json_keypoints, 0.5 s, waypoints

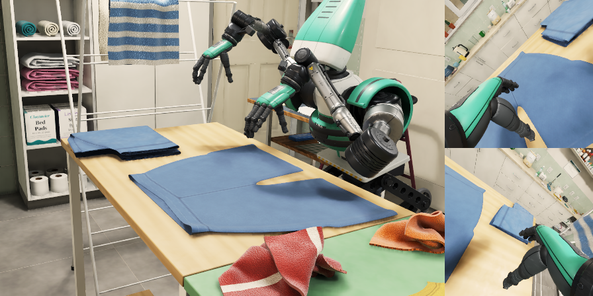R 458 -217 216, 0 0 -100, 100 0 0, 96, tips 15 -12 123, 21 106 124, 4 106 125, -13 107 122, -28 104 102. L 438 142 129, 0 0 -100, -100 0 0, 96, tips 15 12 123, 21 -106 124, 4 -106 125, -13 -107 122, -28 -104 102. Base. Camera 1066 1325 478, -37 -88 -29, -93 38 3
{"right": {"points": [457.9, -217.4, 335.9, 399.8, -217.2, 216.0, 515.8, -217.2, 215.9], "thumb": [14.9, -12.0, 123.1], "index": [21.1, 105.6, 124.2], "middle": [3.9, 106.3, 125.3], "ring": [-12.6, 106.7, 121.6], "little": [-28.2, 104.3, 102.2]}, "left": {"points": [437.8, 142.2, 249.0, 379.7, 141.8, 129.0, 495.7, 142.0, 129.0], "thumb": [15.1, 12.0, 123.1], "index": [21.1, -105.7, 124.2], "middle": [4.0, -106.2, 125.3], "ring": [-12.5, -106.9, 121.5], "little": [-28.1, -104.4, 102.2]}, "base": [0.0, 0.0, 0.000]}

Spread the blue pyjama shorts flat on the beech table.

{"right": {"points": [458.4, -217.5, 335.4, 400.2, -217.4, 215.5, 516.2, -217.4, 215.3]}, "left": {"points": [438.1, 142.0, 248.6, 380.1, 141.6, 128.6, 496.1, 141.8, 128.6]}, "base": [1.7, 18.3, -0.125]}
